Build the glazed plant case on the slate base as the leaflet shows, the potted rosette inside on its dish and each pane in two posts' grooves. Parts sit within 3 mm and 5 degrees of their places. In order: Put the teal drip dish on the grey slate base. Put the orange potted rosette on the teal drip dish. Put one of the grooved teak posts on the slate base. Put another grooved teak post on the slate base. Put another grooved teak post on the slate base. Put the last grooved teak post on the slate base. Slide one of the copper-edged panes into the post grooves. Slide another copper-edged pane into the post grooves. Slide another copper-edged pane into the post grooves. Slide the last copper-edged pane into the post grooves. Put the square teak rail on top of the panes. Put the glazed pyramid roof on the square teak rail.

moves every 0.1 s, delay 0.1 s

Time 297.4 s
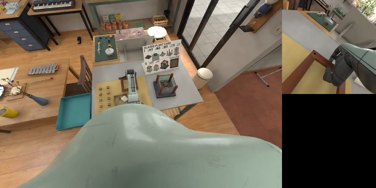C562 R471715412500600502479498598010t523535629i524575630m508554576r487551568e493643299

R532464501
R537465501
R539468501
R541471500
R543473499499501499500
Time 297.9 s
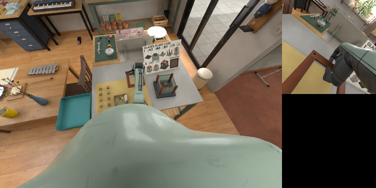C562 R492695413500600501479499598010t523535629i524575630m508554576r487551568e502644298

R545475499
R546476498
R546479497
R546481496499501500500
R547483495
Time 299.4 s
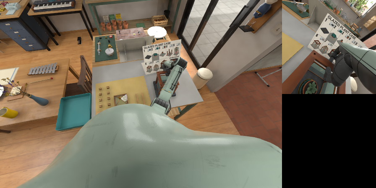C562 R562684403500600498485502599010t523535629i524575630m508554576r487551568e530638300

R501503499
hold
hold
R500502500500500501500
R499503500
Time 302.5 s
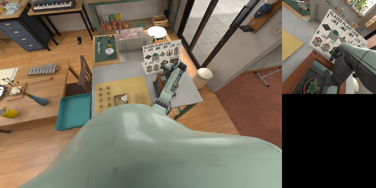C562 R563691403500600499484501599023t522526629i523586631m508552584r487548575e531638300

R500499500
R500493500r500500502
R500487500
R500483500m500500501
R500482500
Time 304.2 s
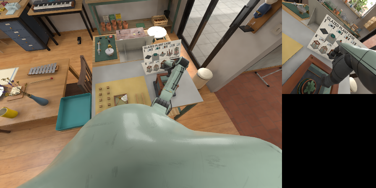C562 R563681403500600499484501599061t522508647i524612650m506565630r487548580e531637300

Ri506504500m502544510
Ri504502499m501520500
Ri502503499
hold
R492497497t500507501i500494501m500495500
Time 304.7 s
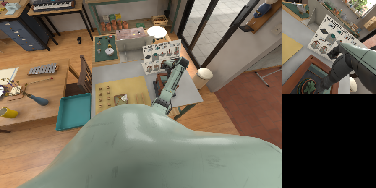C562 R563681403500600499484501599115t520487648i531625649m508626650r487548580e531637300

R479493490t500511501i500490501m500491500
R466491484t500512501i500488501m500489500
R458492481t500511500i500490500m500489500
R454494479t500511500i500490500m500489500
R453496478500499501500t500511500i500490500m500489500
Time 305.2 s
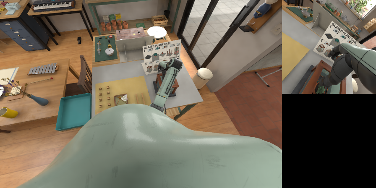C562 R547677396500600499484501599088t520503649i531610650m508612650r487548580e524644294

R453498478t500511500i500490500m500490500
R454499478t500511500i500490500m500490500
R453501478t500509500i500489500m500489500
R453503478t500509500i500489500m500489500
R453504478500499500500t500509500i500489500m500489500
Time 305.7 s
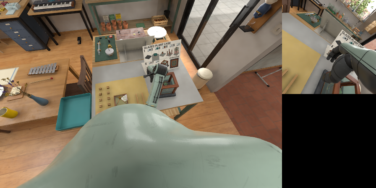C562 R519677382500600500483500599052t520520649i531591650m508593650r487548580e509654277

R454505478t500508500i500494500m500495500
R455507478t500502500i500496500m500495500
R455509478500499501500t500503500
R455510478t500503499i500497499m500497499
R455511478t500501500i500499500m500499500
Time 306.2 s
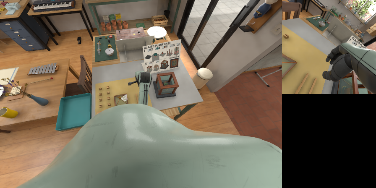C562 R494681370500600501482500598036t520528649i531583650m508584650r487548580e501658262

R456513478t500501500
R457514479500499501500i500501500
R457516479
R457518479501499500500
R459520479
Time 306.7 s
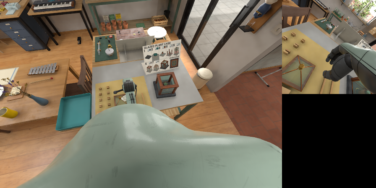C562 R472688360500600501481499598036t520529649i531583650m508584650r487548580e499659252

R462521480500499501500
R468521484
R477520489500499501500
R487514493
R495506497
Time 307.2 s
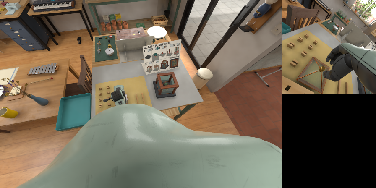C562 R455699351500600502480499598036t520529649i531584650m508584650r487548580e500659245

R499501499
hold
hold
R500509501
R500518501
R501518500
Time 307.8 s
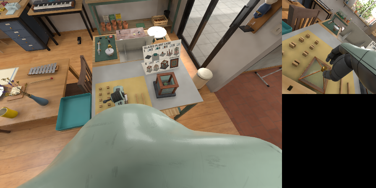C562 R454701351500600502480498598036t520529649i531584650m508584650r487548580e501659244

R501512500501499500500
R500506500
hold
hold
Rt500502500i500499500m500498500
Rt500505500i500495500m500495500
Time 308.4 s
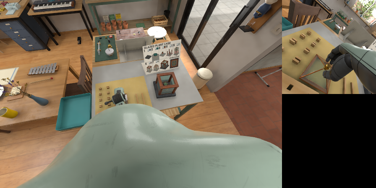C562 R454707351500600502479498598036t520529649i531584650m508584650r487548580e501659243

Rt500505500
Rt500505500i500495500m500495500
Rt500504500i500495500m500495500
Rt499504500i500495500m500495500
Rt499504500i500495500m500495500
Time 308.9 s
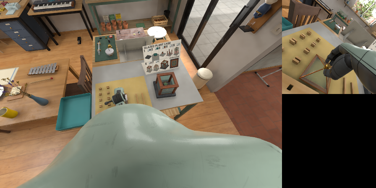C562 R454707351500600502479498598022t520535649i531577650m508577650r487548580e501659243

Rt500505500i500495500m500495500
Rt500499500i500495500m500495500
Ri500497500m500495500
Rt500508498i499497499m500498499r500500499
Rt501517495i499495498m500496497r500500497
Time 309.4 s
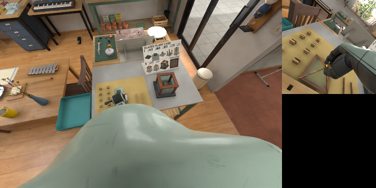C562 R454707351500600502479498598015t519536649i531571650m508570651r487548580e501659243

Rt502522493i499493497m500494496r500500496
Rt502520494
Ri498492497m500492497r500500497
R500496500r500500497
R500492500i498491497r500500497
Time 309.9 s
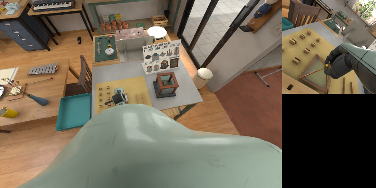C562 R454707351500600502479498598012t520540648i531571650m508571650r487549575e501659243

R500488500m499491496r500501497
R500485500r500501497
R500483500
R500484500r500501497
R500490500
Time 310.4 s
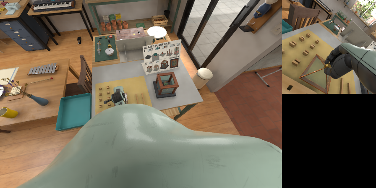C562 R454700350499600502479498598012t520540648i531571650m508571650r487550570e501659244

R500496500
Rt502517495r500502499
hold
R502498500
R510488502
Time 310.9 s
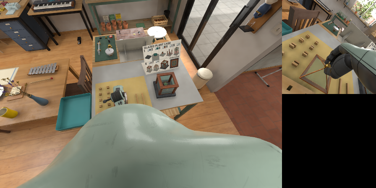C562 R454698350500600502479498598012t520540649i531571650m508571650r487552568e501659244

R521476504500501500500
R531470507
R538470508500501500500
R541472510
R542474511
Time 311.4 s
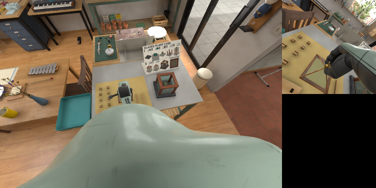C562 R469685354499600503480497598012t520540649i531571650m508571650r487552568e500659245

R544475511500501499500
R545477512
R545479512500501500500
R545480513
R546481514500501499500
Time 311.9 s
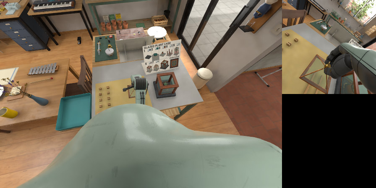C562 R494673360498600503481497598012t520540649i530571650m508571650r487552568e501659254

R547483514500502499500
R547485514
R547486515
R547488515500501499500
R547490516
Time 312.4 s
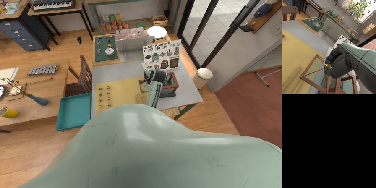C562 R520664368499600503483497598012t520540649i530571650m508571650r487552568e507656268

R547492516
R547493517500501499500
R547495517
R547498517501501500500
R546502517
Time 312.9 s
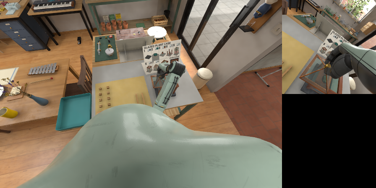C562 R546661377499600503484497599012t520540649i530571650m508571650r487552568e520650281

R542504517
R533508513500501499500
R522510509
R510506505
hold
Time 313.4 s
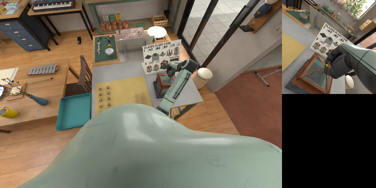C562 R564665384499600502485497599012t520540649i530571650m508571650r487552568e530644289

hold
hold
R500502500
R500504500500499500500
R500504500
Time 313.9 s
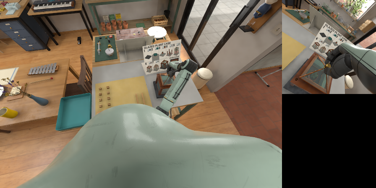C562 R564666385499600503485497599012t520540649i530571650m508571650r487552568e530644289

R500503499
R499504499t501517495
R499504500
R500502500
hold
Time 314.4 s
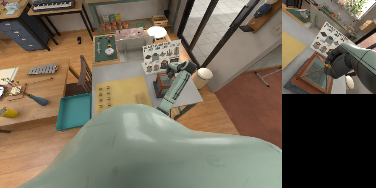C562 R564668385499600503484497599012t520540649i530571650m508571650r487552568e530645288

hold
hold
R499500499
R499501500
R500501500
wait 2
R500501500t500513496i499493498m500494497
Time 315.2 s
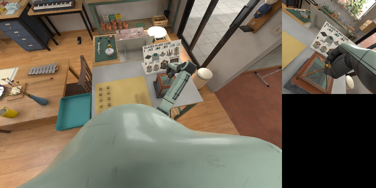C562 R564669385499600503484497599013t519539649i531572650m508572650r487552568e530645288

Rt500504499i500498499m500498499
Rt500499500i500501500m500501500
hold
Rt500499500i500501500m500501500
Rt500499500m500501500
Rt500497500i500503500m500503500
Rt500493500i499507500m500508500r500498503
Rt500493500i500509500m500509500r500497507
Ri500506500m500506500r500497508
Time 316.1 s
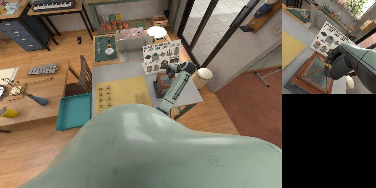C562 R564669385499600503484497599026t519533649i530578650m508578650r487551569e530645288

Rr500498507
Rr500499505
R500498500
R500490500r500500502
R499481500
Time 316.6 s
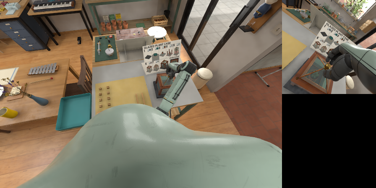C562 R564668385499600503484497599033t519530649i531582650m508582650r487548579e530645288

R497475501500499500500
R493473503500498500500
R481475508500496500500
R468480513500494500500
R458485516500492500500
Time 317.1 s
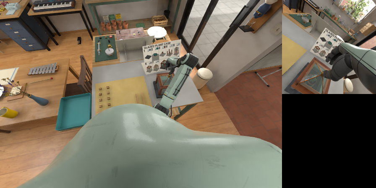C562 R558655387499600503480496598033t519530649i531582650m508582650r487548579e531642293

R452490517500490501500
R449495515500490501500
R449498513500490500500
R449500511500490500500
R449500510500490501500
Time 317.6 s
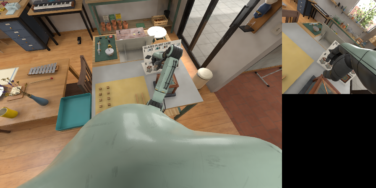C562 R529652396499600503461497592033t519530649i531582650m508582650r487548579e521641300

R453500507500491501500
R460500505500493501500
R471500503500495501500
R482499501501496500500
R492499500
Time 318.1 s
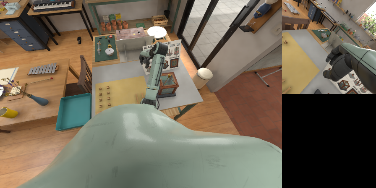C562 R509651398498600503449497586033t519530649i531582650m508582650r487548579e514641302

R498500500500500501500
hold
hold
hold
hold
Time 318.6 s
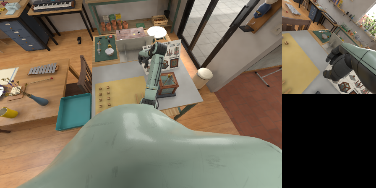C562 R509651399498600503449496586033t519530649i531582650m508582650r487548579e514641302

hold
hold
hold
hold
hold
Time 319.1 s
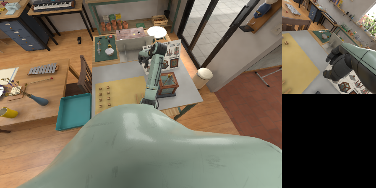C562 R509651399498600503449496586033t519530649i531582650m508582650r487548579e514641302

done
